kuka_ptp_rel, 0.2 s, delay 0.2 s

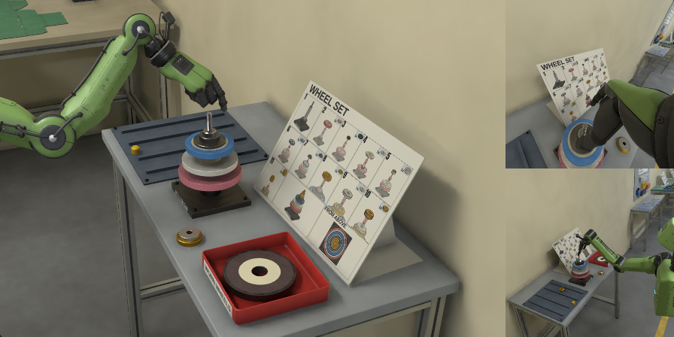R joints 55 35 82 -102 67, 635 -489 252, 43 8 -90, 16 -99 -1, 49, tips 15 3 124, 15 91 126, 6 44 74, -10 40 66. Torso joints 628. Base. Camera -304 -1609 930, 60 62 -50, 73 -69 2

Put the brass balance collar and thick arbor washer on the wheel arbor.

PTP_REL {A1 -3.54, A2 2.07, A3 -0.90, A4 -1.60, A5 2.84}
GRIP(49.3)
